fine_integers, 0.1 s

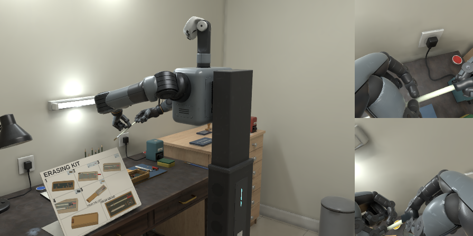R 620 -121 287, 0 89 -46, 99 -7 -14, 0, tips 15 38 123, 24 55 124, 6 45 63, -14 42 56. L 623 -45 250, -34 -58 -74, -91 1 41, 0, tips 17 -35 108, 24 -51 110, 6 -45 63, -14 -43 57. Base. Camera -901 1301 696, 64 -75 -19, -76 -65 0
62003,-12081,28672,-16491,-14107,-8500,0,1502,3810,12274,2421,5493,12412,560,4502,6339,-1352,4241,5632,62319,-4451,24965,18049,-15929,1802,0,1697,-3462,10810,2430,-5150,10968,560,-4485,6343,-1354,-4273,5670,0,0,0

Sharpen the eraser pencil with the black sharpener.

62009,-11915,28765,-18321,-10545,-6369,22,1948,5223,11766,2325,4153,11852,560,4508,6334,-1342,4245,5622,62316,-4526,24971,18031,-15949,1814,49,1923,-4606,10205,2333,-4026,10158,560,-4486,6334,-1356,-4270,5679,5,-7,2
